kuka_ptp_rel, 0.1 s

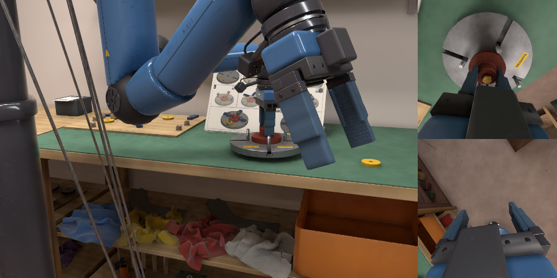R joints 72 -4 135 0 -104 0, 197 -576 224, 14 -43 -89, -95 -31 0, 94. L joints -21 27 68 0 -95 0, 565 32 68, 0 0 -100, -35 -94 0, 41. Torso joints 801. Base. Camera -117 -852 337, 46 85 -26, 88 -48 -1

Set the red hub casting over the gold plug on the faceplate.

L: PTP_REL {A1 0.00, A2 -0.03, A3 0.08, A4 0.00, A5 -0.04, A6 0.00}
L: GRIP(53.4)
